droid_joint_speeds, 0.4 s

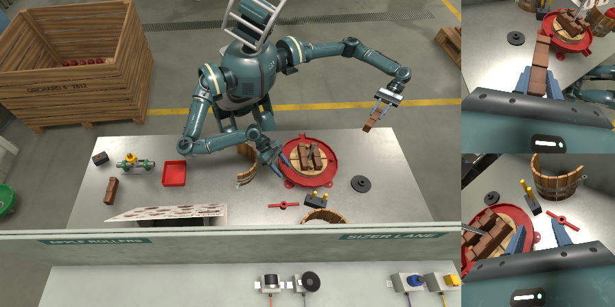R joints 60 43 -59 120 -140 70 45, 531 -98 165, 71 33 -62, 42 -91 0, 52. L joints 65 81 -63 73 139 -78 101, 480 440 182, 34 -75 -57, -91 -41 0, 30. Torso joints 338. Base. Camera 936 -492 1116, -51 20 -84, 43 90 -5

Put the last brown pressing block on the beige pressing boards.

[-0.19, 0.59, 0.21, 0.26, 0.24, -0.20, -0.08, 0.53, 0.02, -0.17, 0.05, 0.29, -0.09, -0.06, 0.07, 1.00, 0.000, 0.000, 0.000, 0.000]
